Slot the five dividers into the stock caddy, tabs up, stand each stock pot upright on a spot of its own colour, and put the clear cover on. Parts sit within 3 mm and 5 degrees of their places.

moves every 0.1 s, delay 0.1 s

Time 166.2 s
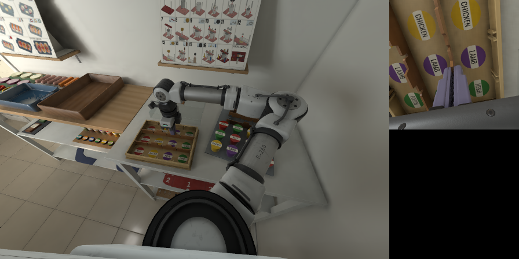C549 R475622351500600500518500598003e559558318

R500504500
hold
hold
R500500500
hold
hold
hold
R500500500500500500510
R500500500500500500507
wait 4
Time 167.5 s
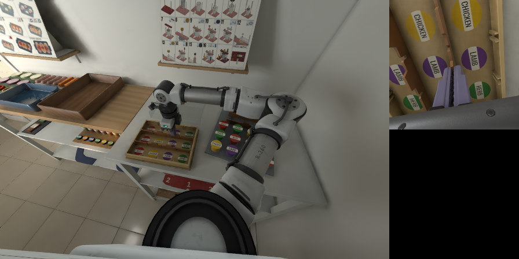C549 R475623351500600500518500598003e559558318

hold
hold
R500498500
R501491500
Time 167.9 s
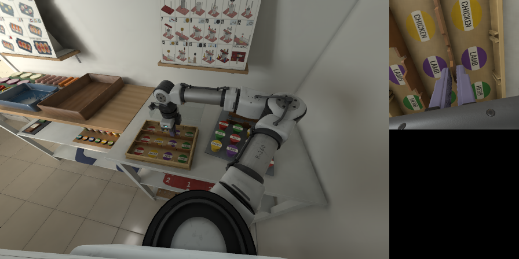C549 R475623351500600500518500598010e559558318

R506483501
R520477503500501500500
R535478506500503500500e521490477
R547487508500503500500e527495471
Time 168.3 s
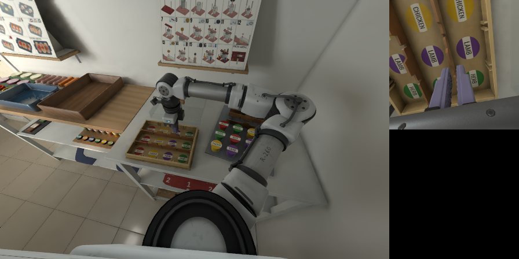C549 R480616352500600500519500598010e561556315

R553496510500503500500e528501469
R555500511500503500500e526504469
R556500510500504499500e524505469
R556500510500504499500e521506471
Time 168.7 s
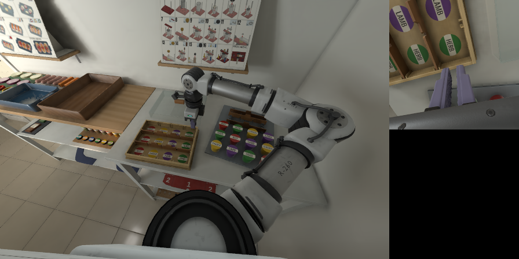C549 R502614356499600500524500597010e573556302

R556500510500503500500e518505472
R555500510500503500500e515505475
R555500510500503500500e513503476
R555499511500504499500e511504479
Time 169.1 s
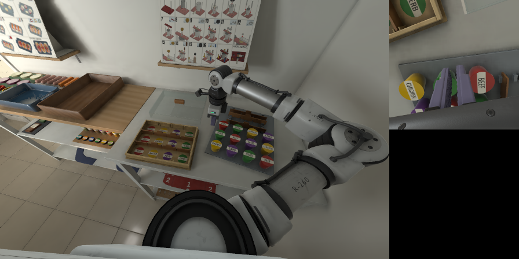C549 R529614361499600500529500596010e582559288

R556500511500504499500e509503481
R555500510500503500500e507503485
R555500510500503500500e506504487
R554500510501503499500e504503491
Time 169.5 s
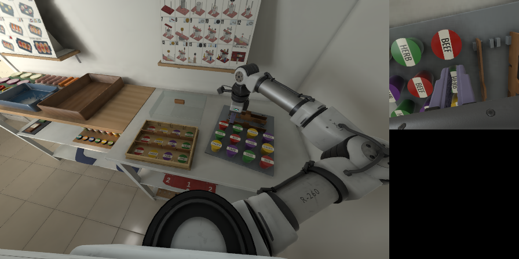C549 R549614365499600500534501594010e585560283

R548500509501503499500e502501495
R535499506
R520499504500502500500
R508500502
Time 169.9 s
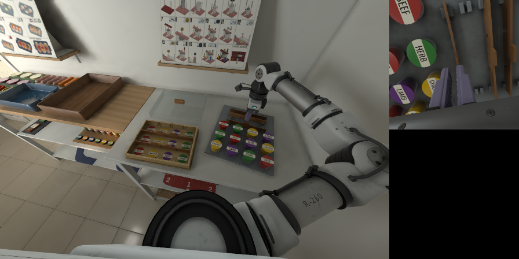C549 R567614368500600500537500593010e586561280

R502500501
hold
hold
R499505501
R499512501
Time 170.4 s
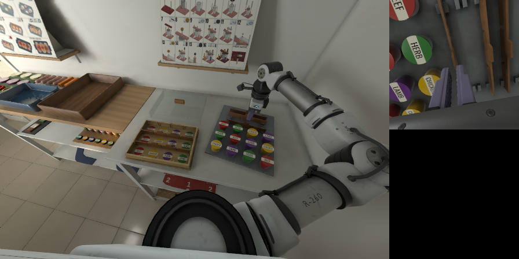C549 R568614368500600500538500593010e586561280

R500518501500499500500
R501519500
R500517500
R500512500
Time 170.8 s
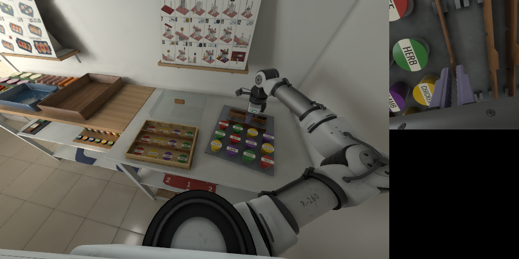C549 R568621368500600500537500593010e586565280

R500506500e500499500
hold
R500500500
R500500500500500500490
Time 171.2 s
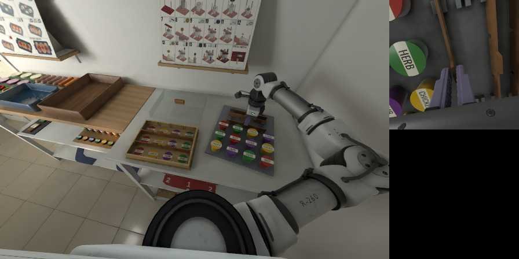C549 R568623369500600500537500593010e587566280

hold
hold
hold
R500499500
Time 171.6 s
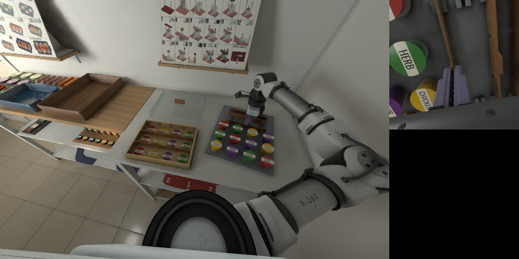C549 R568623368500600500537500593003e587566280

R500492500
R500482500
R498467500500501500500
R491458499500503500500e496478501
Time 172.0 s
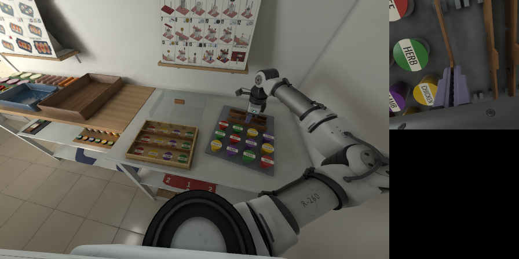C549 R568616369500600500538500593003e586563280

R474468495500508500500e495478503
R456486492500514500500e496486503
R446498491499517500500e495491507
R445501491499518500500e494492510
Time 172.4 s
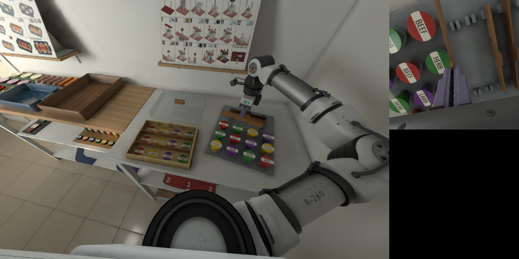C549 R555608366500600500551499586003e585557281

R445502490500518500500e493493512
R445502490500518501500e492493514
R445502490500518501500e490492517
R444502490500518501500e488492520
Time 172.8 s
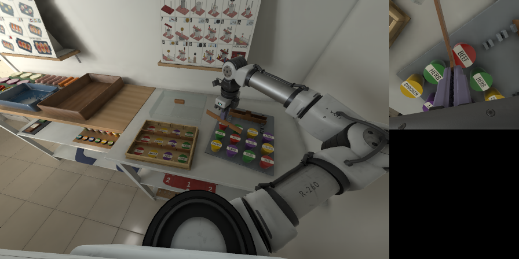C549 R532608362500600500571500570003e582553286

R444502490500519500500e485489522
R445502491500519500500e482489525
R445502491500518501500e480490526
R445502491500518501500e478492527
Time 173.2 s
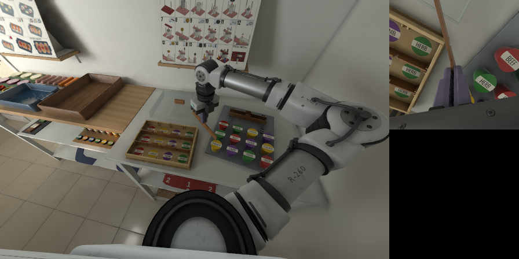C549 R508609358501600500587499549003e575549295

R445502490500518500500e477504532
R445502490500518500500e475506533
R445502490500518501500e471499531
R445501490500518501500e466490528
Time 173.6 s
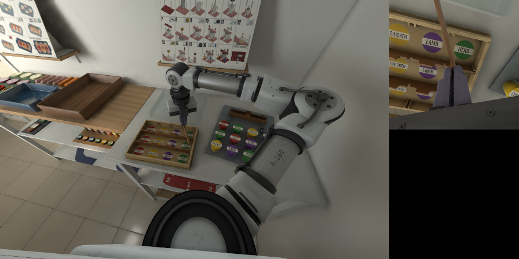C549 R485610354501600500597499525003e565548308

R445501490500518501500e464499530
R445501491500519500500e463509532
R446502492500518501500e460506529
R449502492500517501500
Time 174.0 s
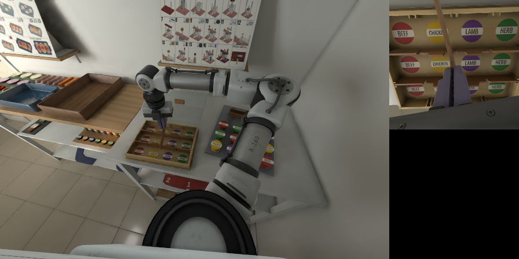C549 R462610350500600500600500498003e550548321

R462501493500513500500
R475500495500508500500
R488500498500504501500
hold
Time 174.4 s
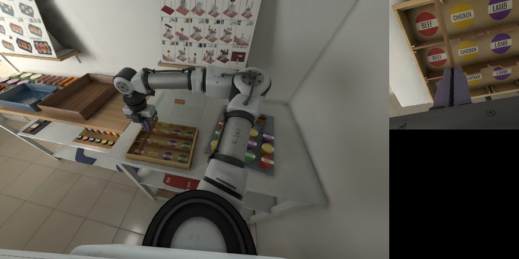C549 R448611347500600500598500482003e536547328

hold
hold
hold
R500502500499500500500
R500505500498500500500
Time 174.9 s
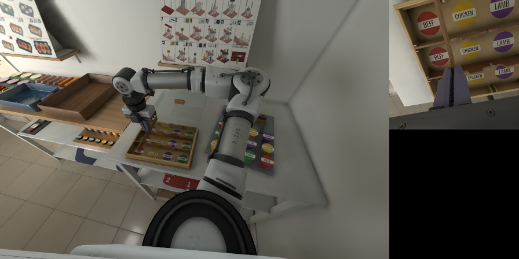C549 R447611347500600500598500482003e536547329

R501506500498500500500
R501506500498500500500
R500506500498500501500
R500506500497500501500
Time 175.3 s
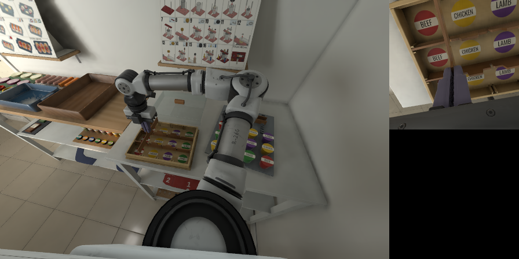C549 R447613347499600496598500481003e536549329

R500505501
R500505501
R500505500
R500505500
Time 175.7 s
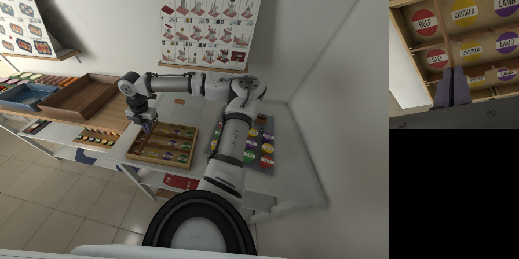C549 R447616347499600494598500481003e536551330

R500504501
R500503502
R500502502501500500500
R500503500502500499500
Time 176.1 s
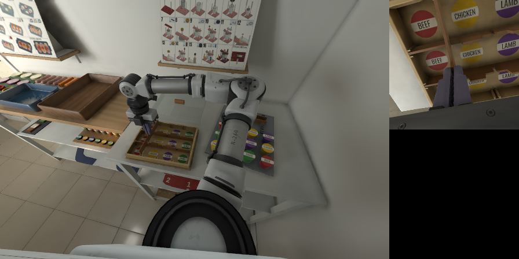C549 R447617348499600494598500481003e536552330

R500505500503500499500
R500506500503500499500e500496499
R500506500502500500500e500497499
R500506500502500500500
